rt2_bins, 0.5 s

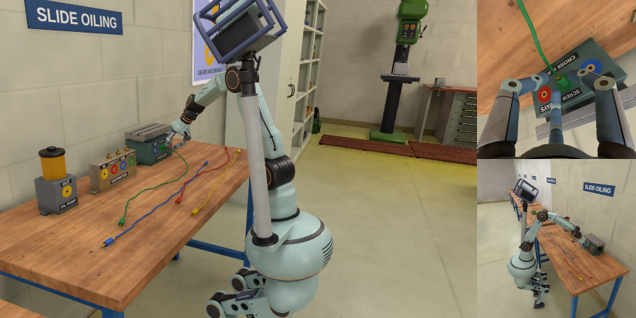R 576 -109 94, 52 11 -85, 67 56 48, 33, tips 0 -24 147, 27 12 146, -19 9 147. Base. Camera -528 1111 575, 48 -82 -32, -85 -52 5

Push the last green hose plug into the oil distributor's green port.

0 96 179 144 118 147 184 206 128 129 128 123 126 128 128 128 128 128 128 128
